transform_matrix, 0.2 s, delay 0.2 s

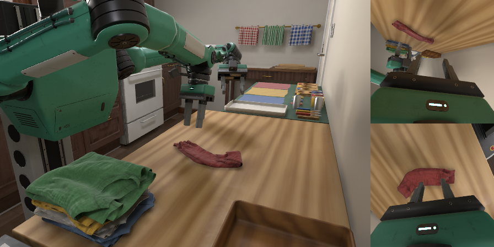R 462 125 98, -1 -29 -96, -92 37 -10, 44. L 527 343 168, 28 -76 -58, 94 35 0, 57. Base. Camera 773 -576 352, -41 85 -32, 90 43 -1
right matrix: -0.388 -0.921 -0.008 0.462 -0.882 0.374 -0.285 0.125 0.266 -0.104 -0.958 0.098; gripper: 0.044
left matrix: -0.208 0.936 0.283 0.527 0.543 0.351 -0.763 0.343 -0.813 -0.005 -0.582 0.168; gripper: 0.057
base: 0.000 0.000 0.000

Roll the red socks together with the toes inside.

right matrix: -0.193 -0.981 -0.026 0.492 -0.961 0.194 -0.196 0.115 0.197 -0.013 -0.980 0.102
